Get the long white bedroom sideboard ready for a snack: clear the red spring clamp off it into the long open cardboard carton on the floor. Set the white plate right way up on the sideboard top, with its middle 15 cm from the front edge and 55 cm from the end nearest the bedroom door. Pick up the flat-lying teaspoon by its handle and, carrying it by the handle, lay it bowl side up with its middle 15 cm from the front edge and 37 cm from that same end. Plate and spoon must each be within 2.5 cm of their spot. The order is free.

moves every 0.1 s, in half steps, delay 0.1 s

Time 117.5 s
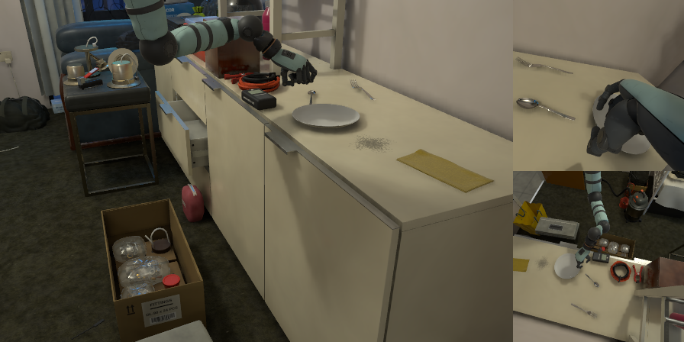C526 R532607614520596519595487471018t515524609i523569610m505543575r489540566l473538559e436565566

R534536542517508512500t500501500
R524526529512506508500t500502500
R513514515507504505500
Rt500503498i499496498m500500499
Rt500500499i500500499
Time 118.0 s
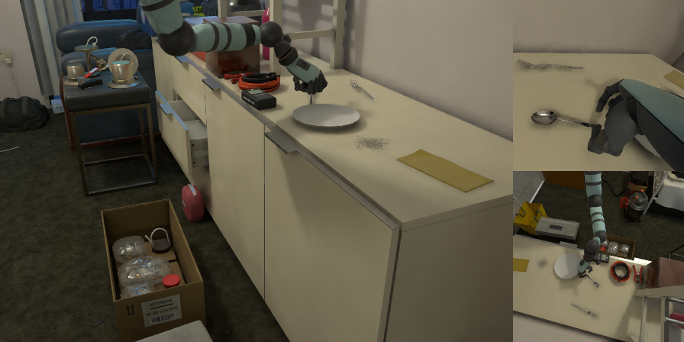C526 R542617626510594533592504462013t516526609i522564610m505543575r489540566l473538559e446561573

Rt500501500i500499500
R500502503t500501501i500502501
R501514514
R505526527500502500500
R507534530
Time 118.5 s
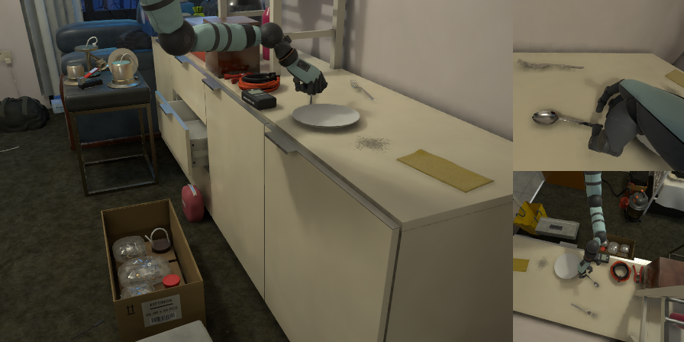C526 R542617627510594533592504462011t516528608i522564609m505543574r489540566l473538559e446561574

R506536529502502499500
R504530517
R501522507500502500500
R500512500
hold
